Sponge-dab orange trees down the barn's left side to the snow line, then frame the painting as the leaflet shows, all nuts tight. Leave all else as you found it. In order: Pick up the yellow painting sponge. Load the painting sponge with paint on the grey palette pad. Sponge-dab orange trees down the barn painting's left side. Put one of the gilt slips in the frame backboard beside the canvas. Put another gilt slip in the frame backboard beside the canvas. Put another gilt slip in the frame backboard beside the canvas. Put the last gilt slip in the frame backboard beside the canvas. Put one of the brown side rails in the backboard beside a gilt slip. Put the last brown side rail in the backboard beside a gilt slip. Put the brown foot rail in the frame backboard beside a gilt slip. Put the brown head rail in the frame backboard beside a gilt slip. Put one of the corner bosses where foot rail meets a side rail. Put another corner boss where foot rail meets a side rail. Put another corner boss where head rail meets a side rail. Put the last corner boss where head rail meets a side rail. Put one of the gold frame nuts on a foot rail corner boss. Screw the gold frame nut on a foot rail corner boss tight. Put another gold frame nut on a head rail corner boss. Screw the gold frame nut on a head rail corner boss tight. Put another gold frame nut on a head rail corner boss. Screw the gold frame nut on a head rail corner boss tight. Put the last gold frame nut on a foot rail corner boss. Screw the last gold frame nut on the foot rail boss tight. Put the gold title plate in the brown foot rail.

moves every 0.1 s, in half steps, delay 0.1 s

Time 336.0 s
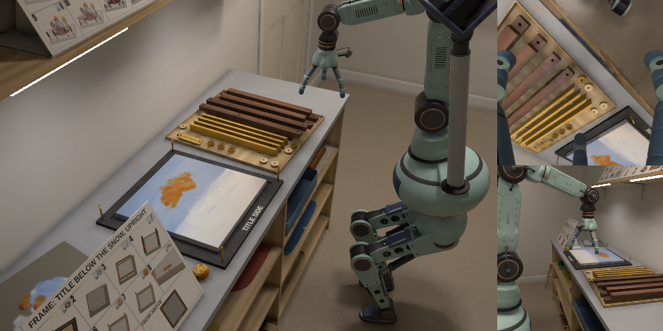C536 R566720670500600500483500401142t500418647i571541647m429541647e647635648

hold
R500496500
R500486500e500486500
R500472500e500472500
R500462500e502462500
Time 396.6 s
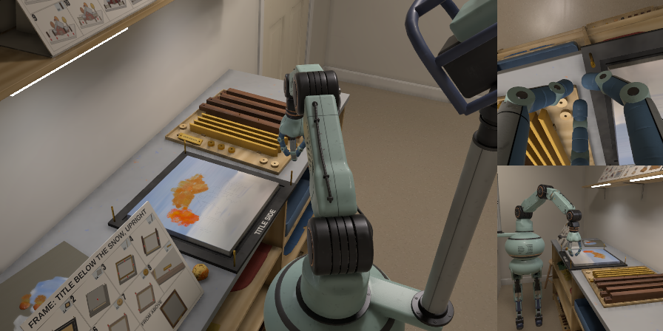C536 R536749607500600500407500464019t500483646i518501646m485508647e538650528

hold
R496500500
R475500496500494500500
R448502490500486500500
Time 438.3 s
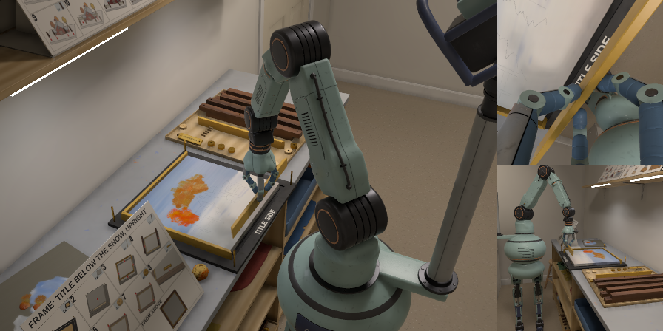C536 R508747557501600500589499455028t500493645i526515645m474515646e525614509

hold
hold
R504522500501500506500
R508546498504500511500
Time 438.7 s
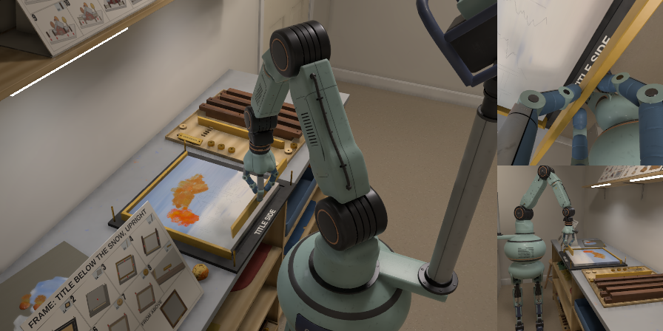C536 R508747556501600500589499455028t500493645i526515645m474515646e525614509

R508562498506500511500
R506570499505500509500
R504558500503500505500
R504540498
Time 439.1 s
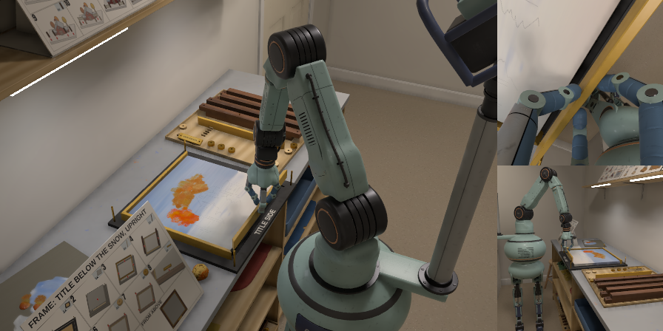C536 R509760556493600502589507455028t500493645i526515645m474515646e524620517

R502526499
R500518500
R500510500
hold
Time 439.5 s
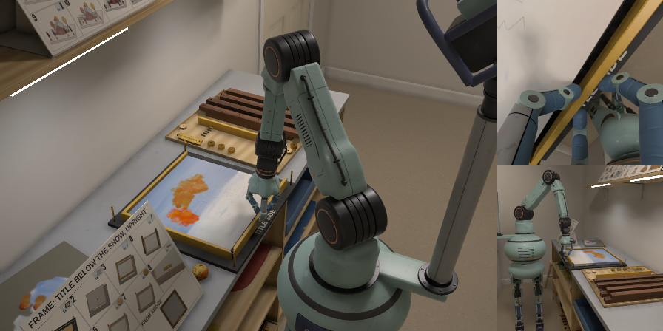C536 R510767556493600503589508456028t500493645i526515645m474515646e522624522

hold
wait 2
R499500503
hold
hold
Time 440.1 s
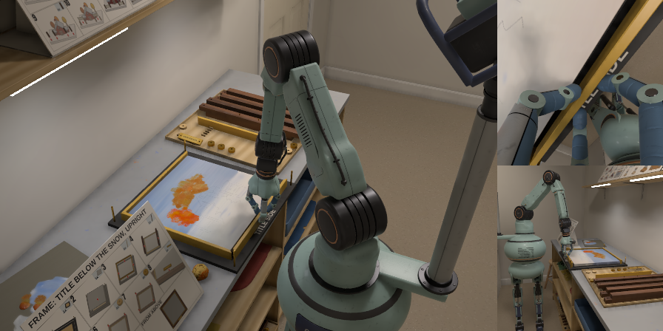C536 R509767556492600503589508456028t500493645i526515645m474515646e522624522

hold
R500496500
R499494498502500504500
R499496498504500511500
R500498500507500517500
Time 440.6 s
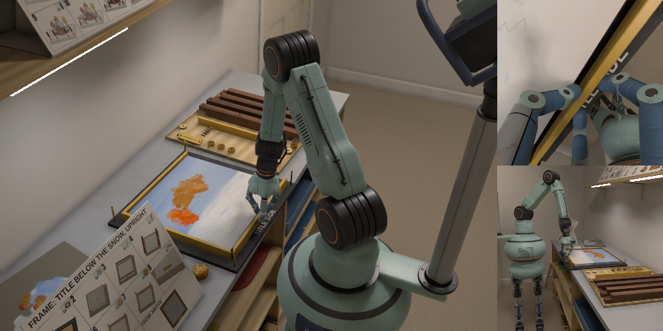C536 R509767556491600503589509456028t500493645i526515645m474515646e522624522

R501500502508500514500
R499500503508500510500
R498502501
R500504500
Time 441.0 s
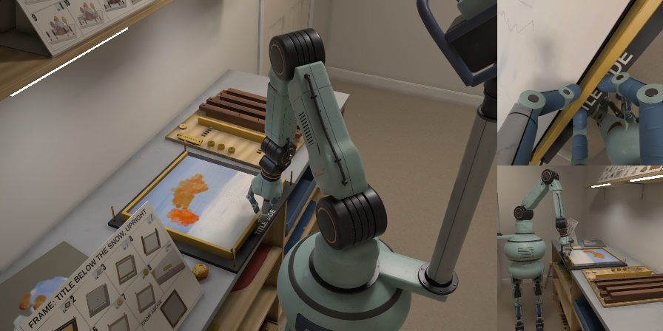C536 R509767556482598508588520456028t500493645i526515645m474515646e525623523

R500504500
R500502500
R501502502
R502502504499500498500
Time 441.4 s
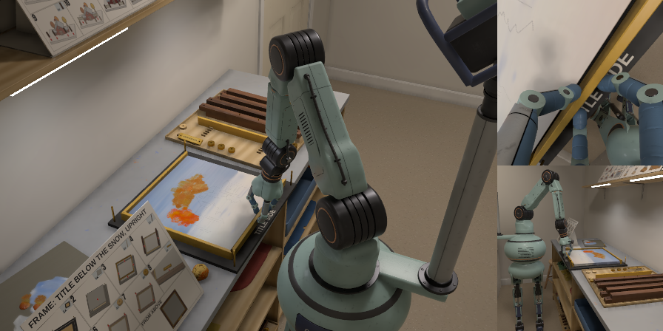C536 R509767556481598509588521456028t500493645i526515645m474515646e525624523

R500500500498500496500
R497500495497500495500
R499502498497500495500
R502502504498500496500
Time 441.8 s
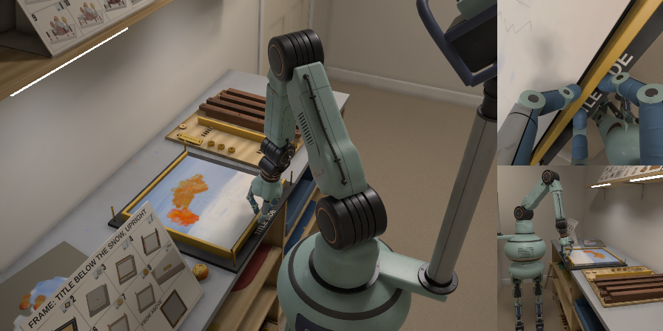C536 R509768556483598508588518456028t500493645i526515645m474515646e524624523

hold
R499502498
R496502497499500498500
R497502499
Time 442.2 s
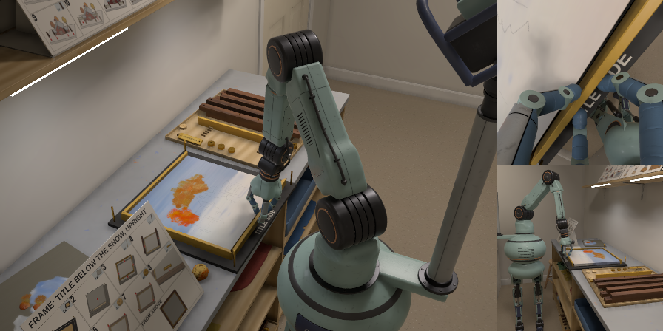C536 R509768556485599507588517456028t500493645i526514645m474515646e524624523

hold
hold
R499500498499500503500
R500498496501500506500
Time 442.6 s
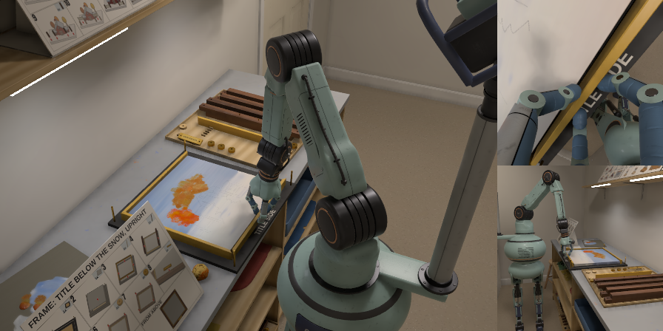C536 R509768556486599507588516456028t500493645i526514645m474515646e523624523

R499498494502500504500
R500500496
R502500499499500498500
R502500504498500496500
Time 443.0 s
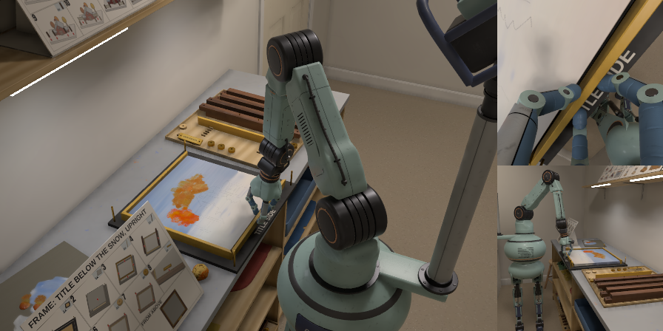C536 R509768555484598507588518456028t500493645i526514645m474515646e524624523

R500500500
R497502495501500502500
R497502499
R500500504501500502500
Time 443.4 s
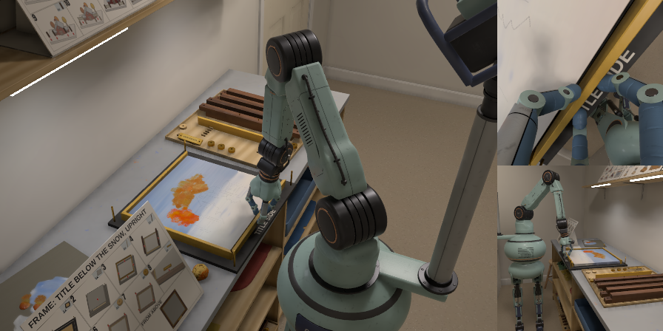C536 R508768555484599507588517456028t500493645i526514645m474515646e524624523

R499500503500500500500
R498500501498500496500
hold
R500500500499500498500
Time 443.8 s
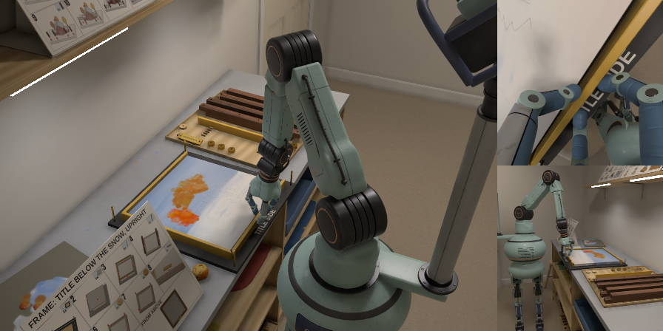C536 R508768556485599507588516456028t500493645i526514645m474515646e523624523

R500500500
hold
hold
Rt500492500i509505500m490505500
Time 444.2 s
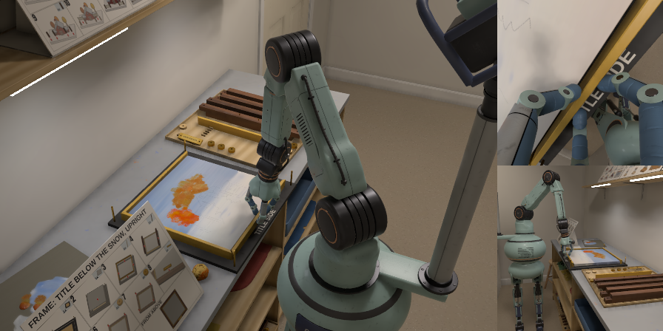C536 R508768556486599506588516456028t500493645i526514645m474515646e523624523

Rt500492498
Rt500492498i509506500m491506500
Rt500494500i507505500m494505500
Rt500497503i503502501m498502501
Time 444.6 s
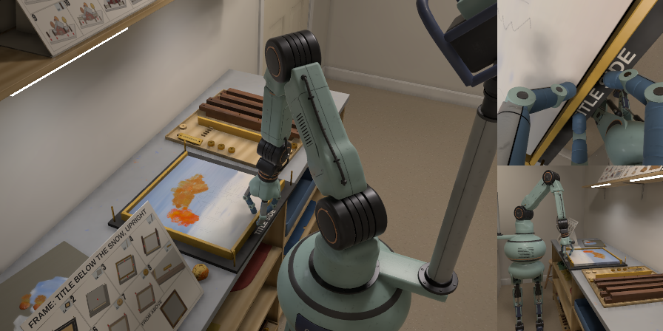C536 R508768556486599506588516456048t500484643i535520645m464520646e523624523

Rt500499503i501500501m500500501
Ri499499501m502499501
hold
hold
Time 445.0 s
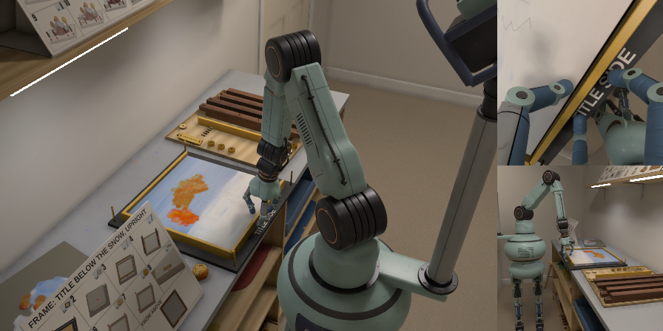C536 R508768556486599506588516456051t500482647i536521646m464521647e523624523

hold
R500474500
R497444504500496500500
R481420520501484497500
R463414541503468494500
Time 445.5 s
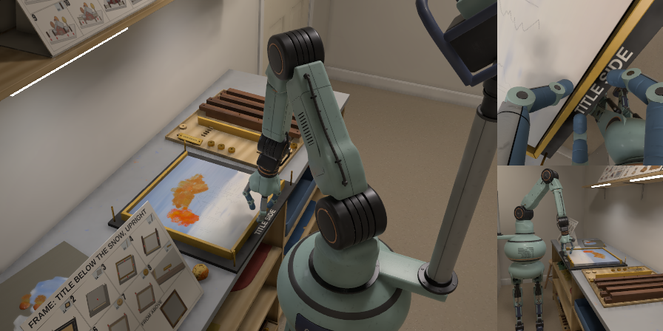C536 R508762556485599506589516457051t500483647i536520646m464521647e525620519

R441444567504446491500
R420480590505428488500
R409502600505420488500
R407504601503418489500
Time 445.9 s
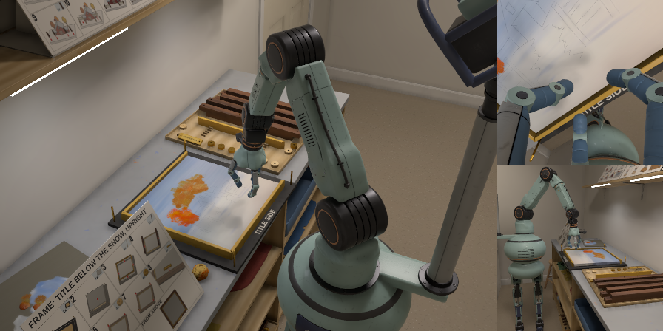C536 R496750570490599504599510495050t500483647i536520646m464521647e522620517

R408502599502418492500
R407502597503418494500
R411502595503420494500
R414504593501424493500
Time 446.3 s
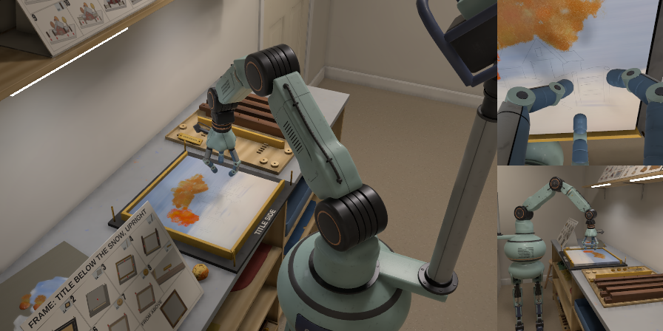C536 R475750592496600501584503555050t500483647i536520646m464521647e511637529

R431504577500438496500
R449502553499456498500
R475500525500478500500
R492500507501492502500
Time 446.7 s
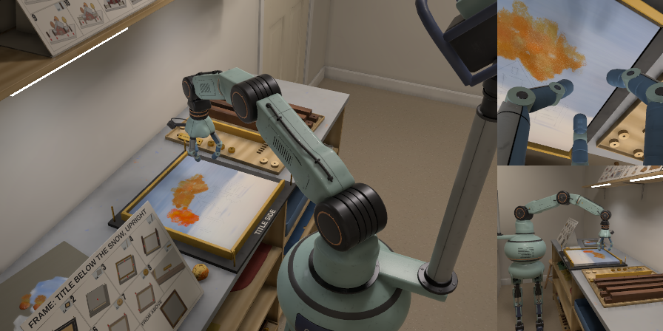C536 R460751609501600499550500587050t500483647i536520646m464521647e503662539

R498500501
hold
B499500500
B493500500
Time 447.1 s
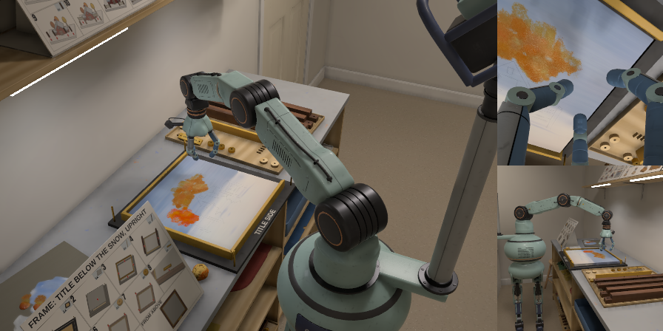C536 R459751609501600499547500588050t500483647i536520646m464521647e503664539

B483500500
B472500500
B460500500
B451500499
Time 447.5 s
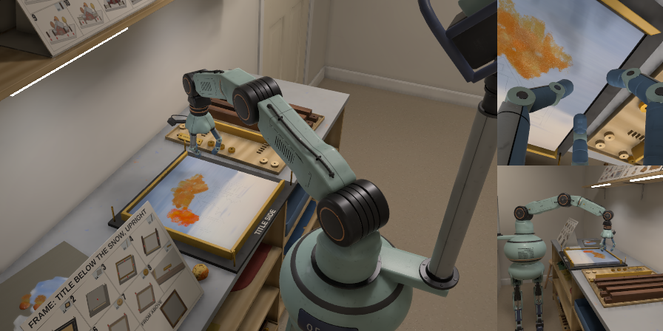C536 R462751615501600500547500588050t500483647i536520646m464521647e506663545

B444500499
B439499499
B437499500
B438500500
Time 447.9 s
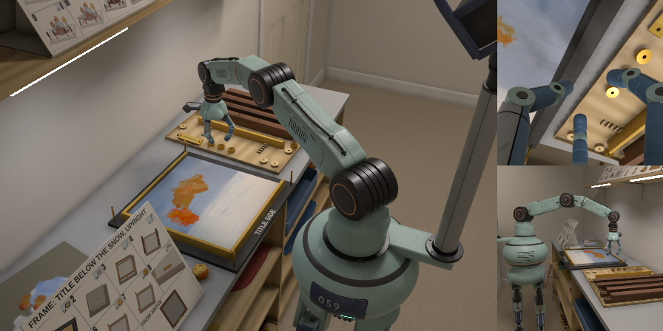C536 R474751641501600499547500588050t500483647i536520646m464521647e519663574

B439500500
B444500499
B450500499
B458500500
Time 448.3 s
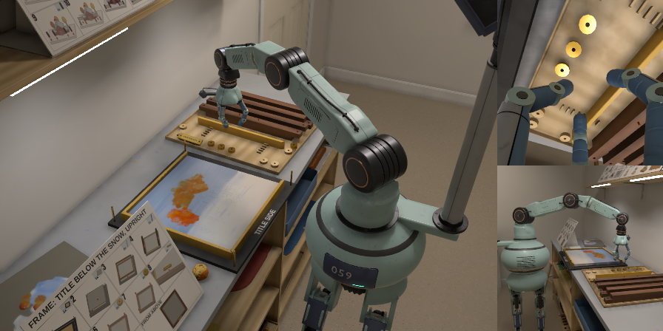C536 R484751663500600499547501588050t500483647i536520646m464521647e527663592

B467500500
R499498498 B479500500
B490500500
hold
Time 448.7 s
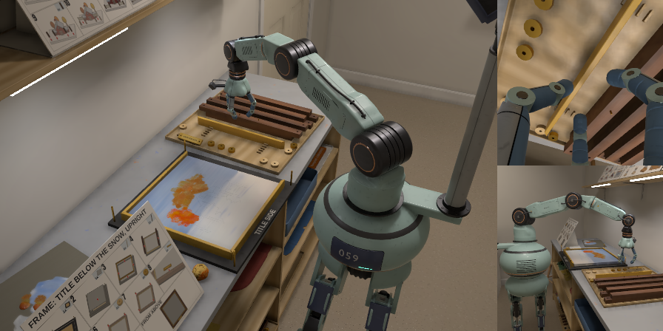C536 R490751678500600499547501588050t500483647i536520646m464521647e534664607

hold
hold
hold
hold
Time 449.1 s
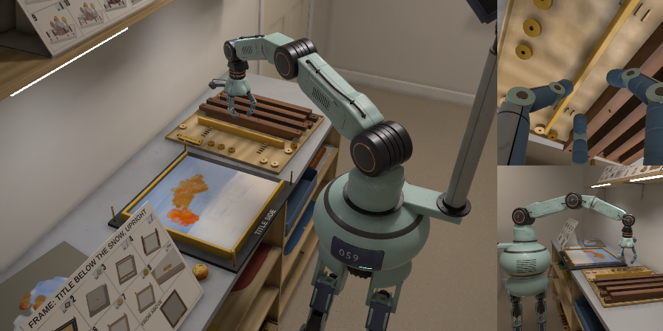C536 R490751677501600499547500588050t500483647i536520646m464521647e534664607

hold
hold
Rt500504500
hold
hold
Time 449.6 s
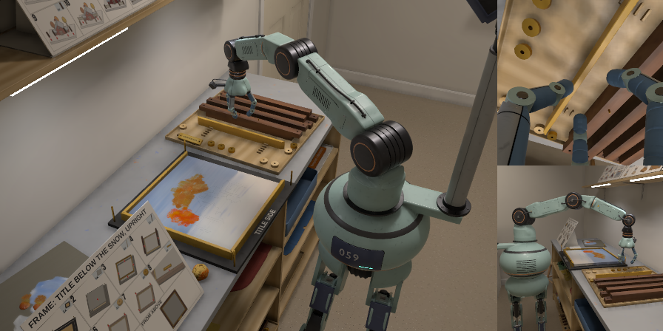C536 R490751677501600499547500588050t500484647i536520646m464521647e534664607

hold
hold
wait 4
R504528503
R506558503
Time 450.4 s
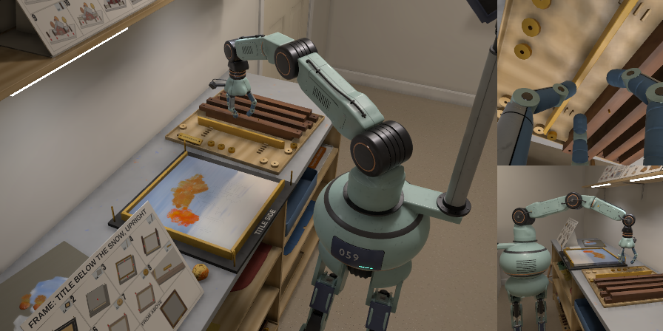C536 R490751677501600499547500588048t500487646i536520646m464521647e534664607

R506570503500502500500
R505568502
R503552501
R500534500
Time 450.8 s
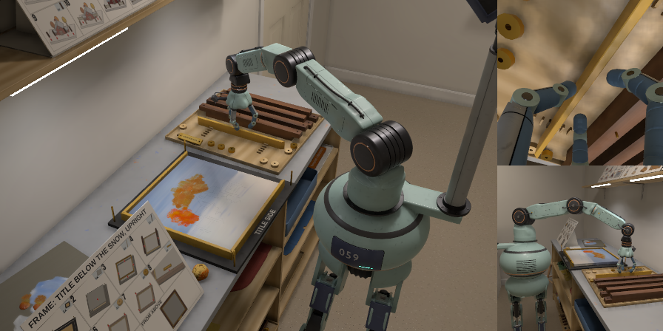C536 R492766678501600499548501588048t500487646i536520646m464521647e533671609

R500516500
R500504500
hold
hold
Rt500509498i492496500m508495500
